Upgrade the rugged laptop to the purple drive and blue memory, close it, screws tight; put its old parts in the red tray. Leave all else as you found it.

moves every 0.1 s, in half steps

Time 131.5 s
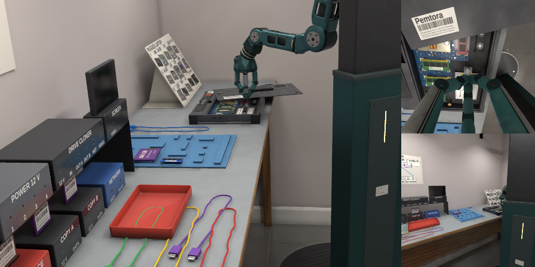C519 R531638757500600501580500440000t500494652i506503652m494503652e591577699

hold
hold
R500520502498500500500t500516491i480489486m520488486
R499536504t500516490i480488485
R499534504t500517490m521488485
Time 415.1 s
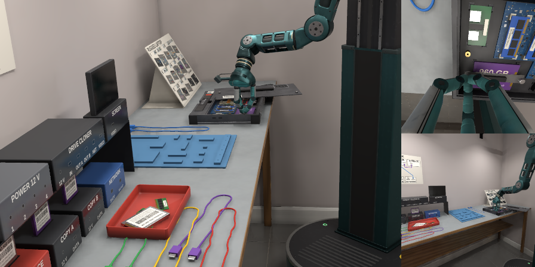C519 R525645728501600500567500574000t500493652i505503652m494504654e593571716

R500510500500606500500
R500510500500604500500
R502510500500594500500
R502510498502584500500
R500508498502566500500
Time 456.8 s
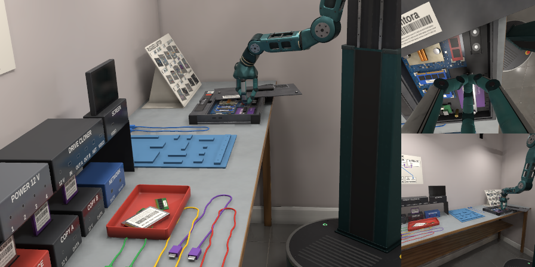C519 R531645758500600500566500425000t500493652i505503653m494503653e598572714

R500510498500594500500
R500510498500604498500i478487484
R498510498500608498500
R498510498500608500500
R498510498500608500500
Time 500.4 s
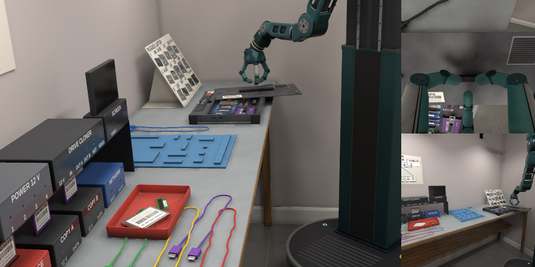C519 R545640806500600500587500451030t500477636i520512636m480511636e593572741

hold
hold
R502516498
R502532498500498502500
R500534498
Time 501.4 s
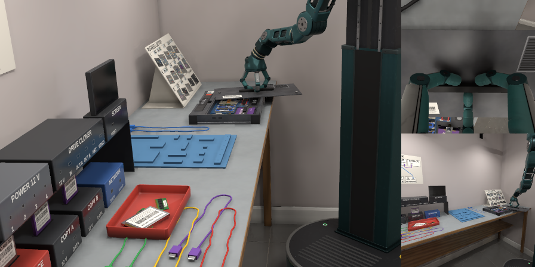C519 R545648806499600500587501451030t500477636i520512636m480511636e592570742

hold
hold
Rt500504500i496498500m504498500
hold
Rm500500501
Rt500503500i496498500
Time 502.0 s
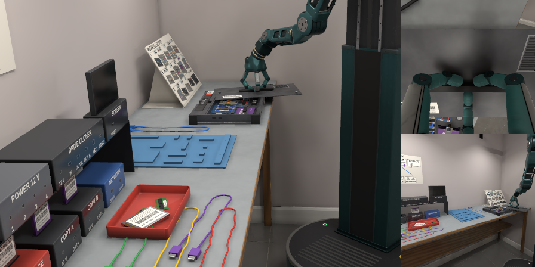C519 R545648805499600500587501451024t500480636i517510636m482511636e592570742

Rt500503500
Rt500503500
R500500498t500500499i498499499m503498499
R500494498t500503497i494497496m508495496
R500488498t500506495i490494492m512493492
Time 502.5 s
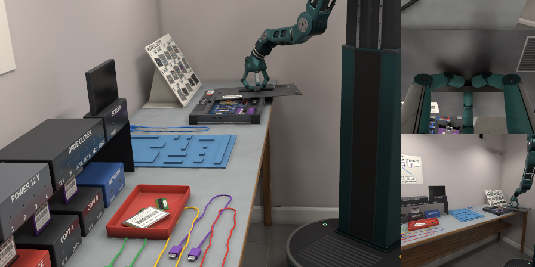C519 R545648805500600500587500451019t500483635i514508636m482510636e593571742

R500484500t500504497i493496495m509495494
R500486500i493496495m510494494
R500490500t500503498i493496495m511494493
Rt500504497i492495494m512493492
hold
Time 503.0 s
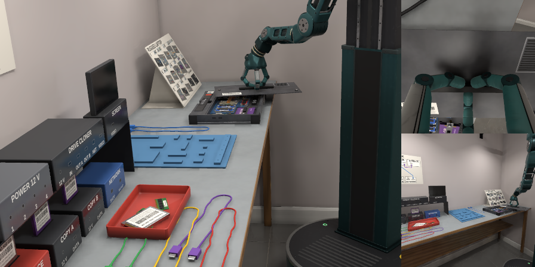C519 R545645805500600500587500451018t500485634i513507635m482511636e593571741

hold
R500498498500498500500
R501496496500494500500
R502496490500490500500
R500498484500486500500
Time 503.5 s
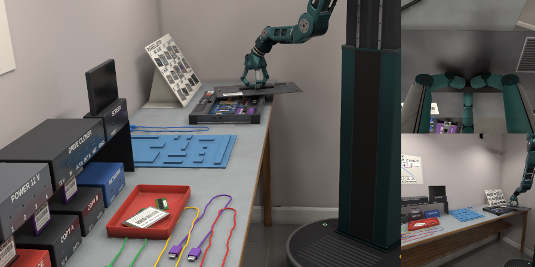C519 R545645804500600500590500456017t500485634i513507635m481511636e593572741

R499500478500480500500
R500498474500474500500
R499498467500468500500
R498498463500464500500
R494498461498462500500
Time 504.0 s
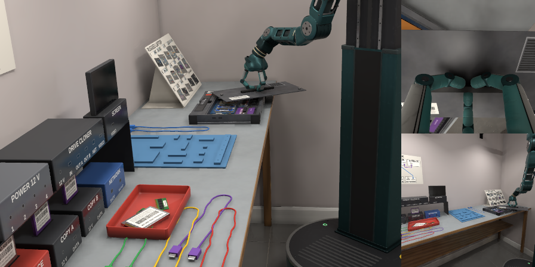C519 R545645795500600501599500484017t500485634i513507635m481511636e595574737

R492498462498464502500
R487498464500464502500
R483500463500462500500
R481498465500462500500
R477498466500462500500
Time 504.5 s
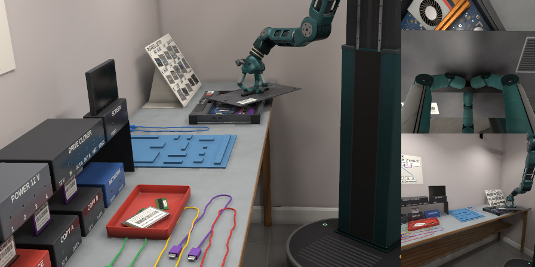C519 R540645785499600501598501520017t500485634i512507635m481511636e595574735

R473498467500462500500
R469498467498464500500
R464498468498464500500
R460498470500462500500
R456498469500462500500
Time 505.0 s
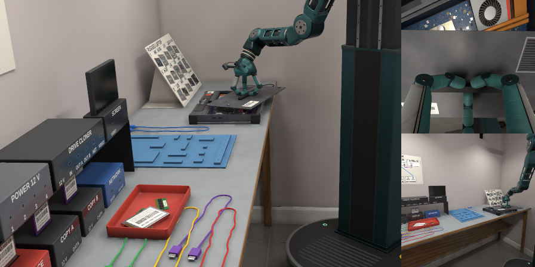C519 R532645777499600500587501550017t500485634i512507635m481511636e588572736

R456498469500464500500
R460498474500468500500
R465498476500472500500
R471496481500478502500
R478496486500484502500
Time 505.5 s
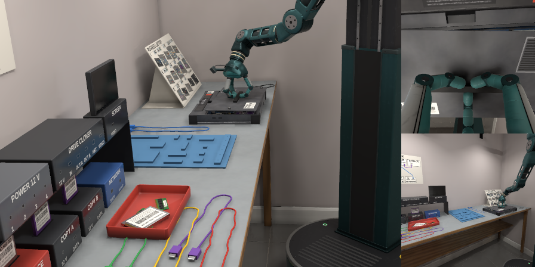C519 R521645770499600501567501574017t500485633i512507635m481511636e579567739

R487498492500488500500
R493498495500492500500
R496498497
hold
hold
hold
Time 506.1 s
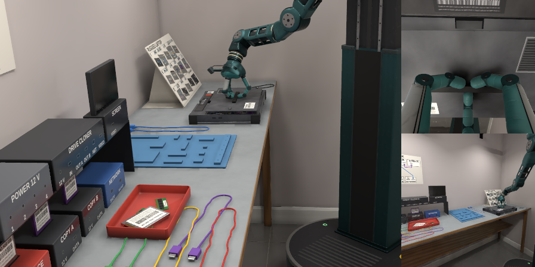C519 R519645769498600501564501577017t500485633i512507635m481511636e577565740

R502506498
R502512498498502498500
R500512500
R498508500
R498506500
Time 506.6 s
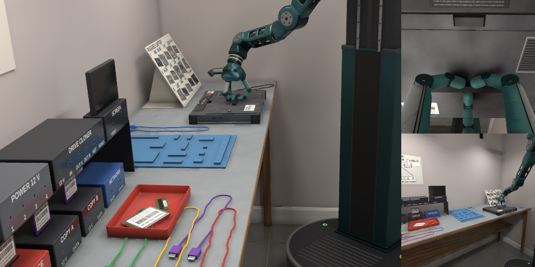C519 R519648769499600500564501576017t500485633i512507635m481511636e575564741

R496502501
R496500497
R499498496
R503498496
R505498495
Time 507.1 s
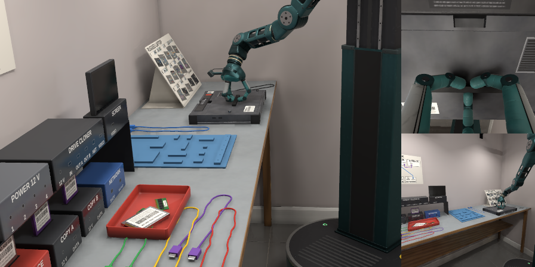C519 R519649769499600500564501576017t500486633i512507634m481511636e575564741

R507500497
R506500499
R506500503
R503500505
R501498504
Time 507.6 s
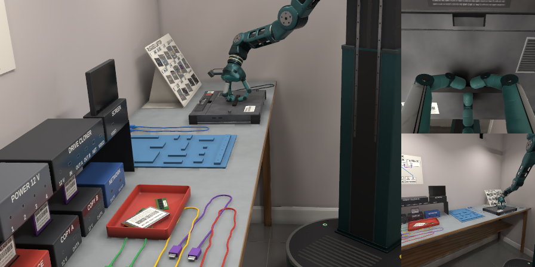C519 R519649769499600500564501576017t500486633i512507634m481511636e575563742

R498498502
R496498501
R496498499
R500500498
R502500498
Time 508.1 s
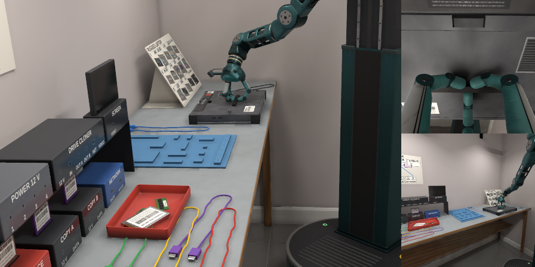C519 R519649769499600500564501576016t500486633i512507634m481511636e574563742

hold
hold
R502502498
Rt500499500i497498496m510495494
Rt500495502i503502500m504498498
Rt500491504i508505502m499500500
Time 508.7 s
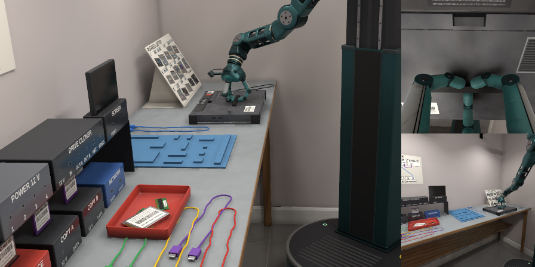C519 R519649769499600500564501576018t500485633i512507634m481511636e575563742

Rt500491504i508505503
Rt500493503i508505503m498501501
Rt500498500i504502501
Rt500499500i501501500
Rm499501500
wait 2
Rt500501500
Ri499500500
R500498500
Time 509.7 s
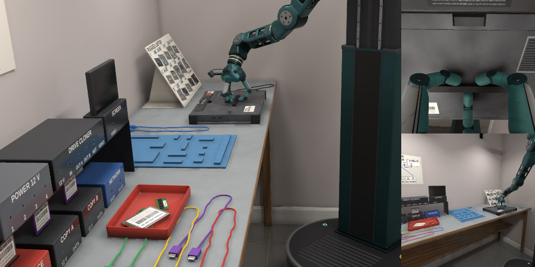C519 R519649769499600500564501576031t500477636i521512636m479512636e575563742

R500490500m499500501
R500476500
R500454500m501500500
R500438498
R500456498
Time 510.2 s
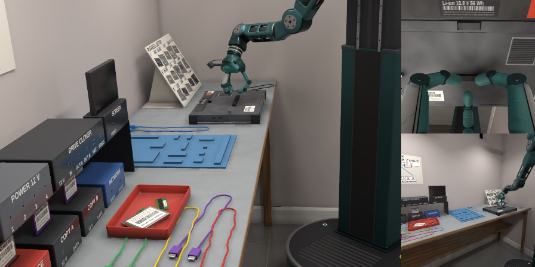C519 R519638769499600500565501576030t500477636i520512636m480512637e578567739

hold
R500498502
hold
hold
R500500498
